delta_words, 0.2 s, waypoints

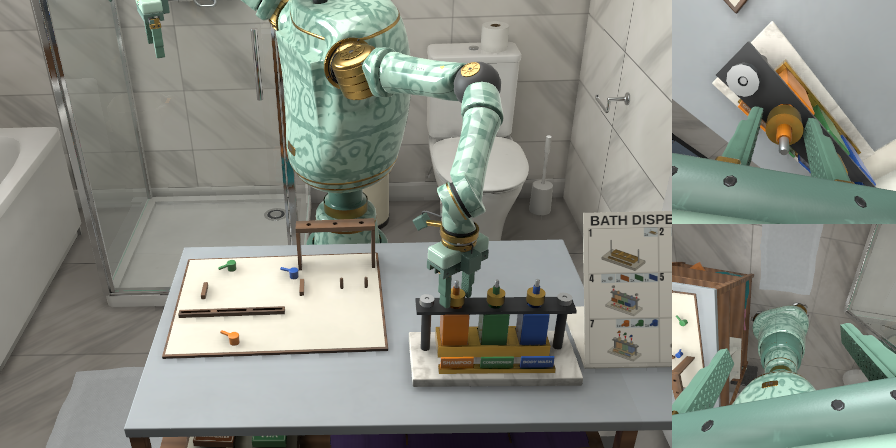R -465 593 1815, 0 100 0, -36 0 93, 110. L 198 879 1148, 0 100 -1, 82 0 57, 43. Base. Camera 1032, -2 53 85, 100 3 0

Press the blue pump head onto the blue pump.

R left 1 up 1 tipaway 0 L up 40 tipaway 0 B500500500
